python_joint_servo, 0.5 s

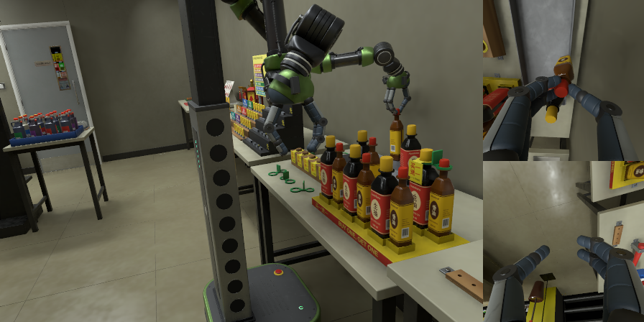R joints 97 5 114 -41 -104 -99, -40 -641 359, -3 -21 -98, 99 -17 1, 42, tips 0 -30 145, 12 29 147, -12 29 146. L joints -31 32 61 -21 -59 -146, 643 -85 280, -1 0 -100, 100 -4 -1, 9, tips 0 13 144, 12 -12 146, -12 -14 146. Torso joints 836. Base. Camera -302 -1251 536, 22 93 -29, 96 -26 -10
right.servo_j([1.693, 0.079, 1.994, -0.722, -1.819, -1.724])
right.gripper.move(0.042)
right.move_thumb(0.000, -0.030, 0.145)
right.move_index(0.012, 0.029, 0.147)
right.move_middle(-0.012, 0.029, 0.146)
left.servo_j([-0.549, 0.567, 1.066, -0.366, -1.038, -2.544])
left.gripper.move(0.009)
left.move_thumb(0.000, 0.013, 0.144)
left.move_index(0.012, -0.012, 0.146)
left.move_middle(-0.012, -0.014, 0.146)
torso.move(0.836)
base.move(0.000, 0.000, 0.000)

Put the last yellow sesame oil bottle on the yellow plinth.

right.servo_j([1.694, 0.079, 1.994, -0.721, -1.819, -1.725])
right.move_thumb(0.000, -0.029, 0.145)
left.servo_j([-0.579, 0.598, 1.070, -0.533, -1.196, -2.237])
left.gripper.move(0.000)
left.move_thumb(0.000, -0.017, 0.125)
left.move_index(0.012, 0.014, 0.132)
left.move_middle(-0.012, 0.014, 0.132)
